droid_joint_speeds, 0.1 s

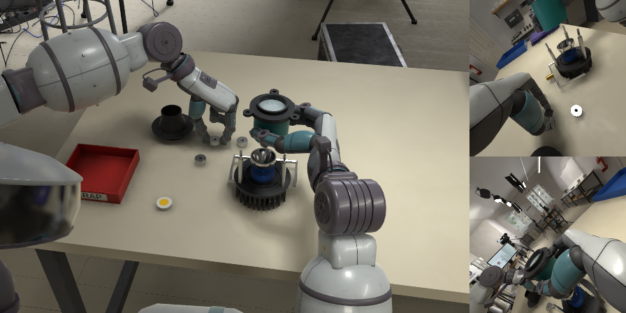R joints 44 17 16 135 -139 67 -107, 696 -253 177, 57 80 -21, 82 -58 0, 58, tips 24 18 153, 29 96 154, 5 97 154. L joints 117 16 -82 69 106 -64 -45, 838 -128 23, -1 0 -100, 2 100 0, 9, tips 21 -36 153, 24 -75 155, 9 -55 78. Torso joints 291. Base. Camera -39 -234 746, 75 5 -66, 7 -100 0

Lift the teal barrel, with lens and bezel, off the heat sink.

[-0.03, 0.17, 0.32, -0.17, 0.41, -0.01, -0.20, 0.64, 0.000, 0.000, 0.000, 0.000, 0.000, 0.000, 0.000, 0.000, 0.000, -0.03, 0.00, 0.00, -0.03, 0.01, 0.01, -0.04, 0.92, -0.001, 0.012, 0.001, 0.000, -0.011, 0.000, 0.000, 0.000, 0.000, 0.005, 0.000, 0.000, 0.00]
